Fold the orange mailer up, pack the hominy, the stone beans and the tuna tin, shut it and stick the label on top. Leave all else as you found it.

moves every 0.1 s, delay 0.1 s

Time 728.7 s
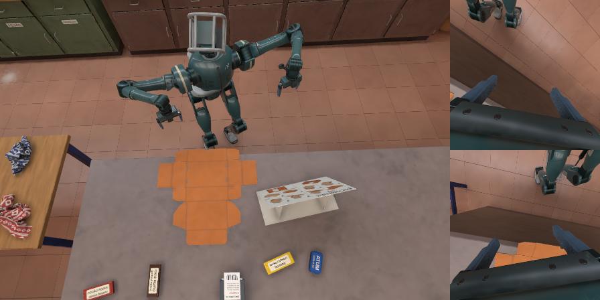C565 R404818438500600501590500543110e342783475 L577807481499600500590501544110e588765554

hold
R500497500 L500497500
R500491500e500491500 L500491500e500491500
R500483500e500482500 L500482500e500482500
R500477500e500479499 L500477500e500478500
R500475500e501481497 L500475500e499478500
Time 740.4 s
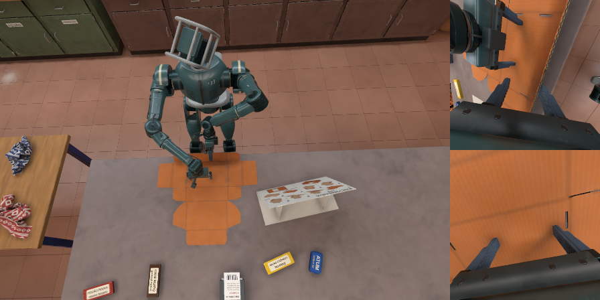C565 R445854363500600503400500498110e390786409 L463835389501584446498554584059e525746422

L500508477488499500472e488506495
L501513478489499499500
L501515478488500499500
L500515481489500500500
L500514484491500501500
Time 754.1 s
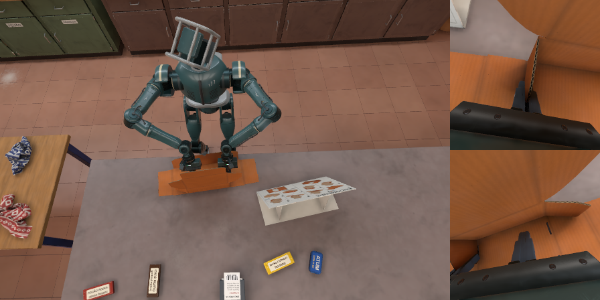C565 R437834357515582445401515495000e365764417 L488856364503585448400500494003e544770421

R473471529513496502500e471477522
R471478533513496502500e470482524
R470485537513497502500
R469493539513497502500
R469501539513496502500
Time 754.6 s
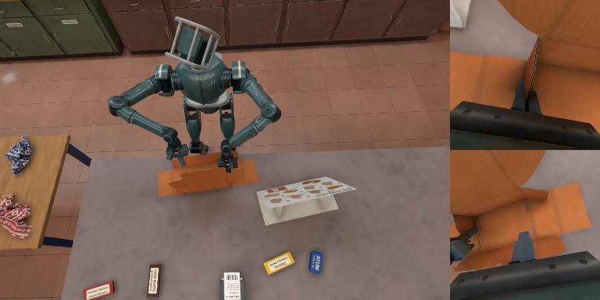C565 R423822375516592464401514491000e352757427 L488856364503585448400500494003e544770421

R470512537513496501500
R474523533513496501500
R481537523513496502500e488514506
R489545509512496502500e501514493
R496536486508498501500
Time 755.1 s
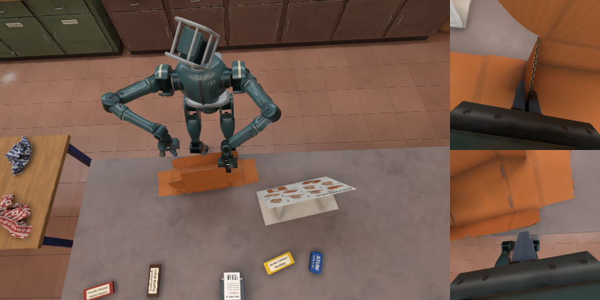C565 R409834393515598487402514487000e339762436 L488856364503585448400500494003e544770421

R501521467503499501500
R508510458500500503500
R516505458499500504500
R527502467499500504500
R535502477499500504500
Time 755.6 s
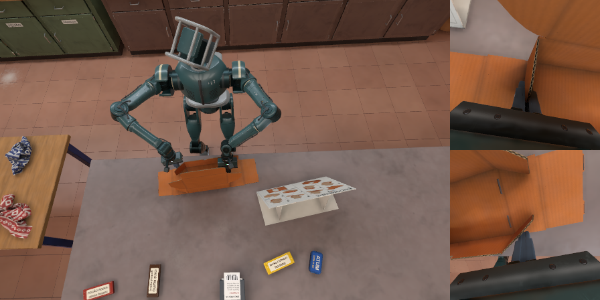C565 R414842376511599491401510486000e350766425 L488856364503585448400500494003e544770421

R537501489499500504500
R536501500499500504500e533493486
R532503508499500503500
R524502512499501502500
R514502512500501501500
